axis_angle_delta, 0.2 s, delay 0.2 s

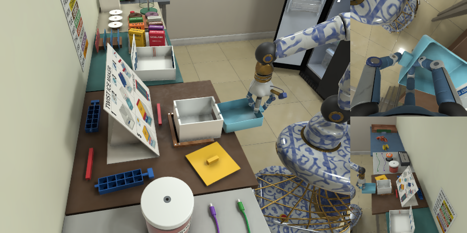R 354 24 69, -11 -3 -99, 93 36 -11, 18, tips 0 -25 147, 7 11 142, -7 11 142. Base. Camera 526 826 731, 16 -71 -69, -98 -21 -1

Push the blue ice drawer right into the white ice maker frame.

position: 1.4 0.5 -0.3; rotation: -0.45 0.78 0.43 1.1; gripper: 0.3; thumb: 0.0 2.1 -1.0; index: -0.9 -1.2 -0.8; middle: 0.8 -1.3 -0.7
